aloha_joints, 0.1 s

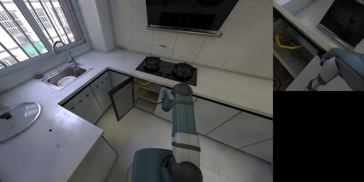R joints 5 64 101 -69 0, 734 -42 685, 73 -6 -69, 68 -6 73, 84, tips 15 -12 123, 21 42 63, 3 131 120. Torso joints 480. Base. Head 6 46. Camera 20 181 1434, 69 7 -72, 10 -100 0
[0.085, 1.116, 1.770, -1.206, -0.003, 0.87, 0.015, -0.012, 0.123, 0.021, 0.042, 0.063, 0.003, 0.131, 0.120, 0.480, 0.000, 0.000, 0.000, 0.099, 0.800]

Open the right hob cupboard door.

[0.090, 1.111, 1.750, -1.154, -0.001, 0.87, 0.015, -0.012, 0.123, 0.021, 0.042, 0.063, 0.003, 0.132, 0.120, 0.480, 0.000, 0.000, 0.000, 0.097, 0.800]
